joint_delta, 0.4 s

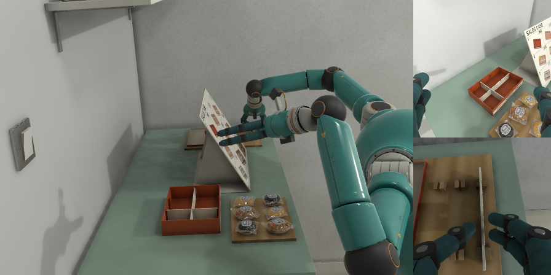R joints 124 91 -101 78 -108 80 1, 584 -613 59, 16 -56 -81, -96 -26 -1, 15, tips 0 -17 145, 12 16 147, -12 15 147. L joints 24 84 69 133 100 -77 108, 404 302 313, 83 -42 -35, -49 -86 -14, 126, tips 0 75 145, 12 -74 147, -12 -74 147. Torso joints 359. Base. Camera 142 1418 671, 29 -91 -30, -96 -29 -6

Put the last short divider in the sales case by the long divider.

R476497497506497476518499t500500500i500500500m500500500
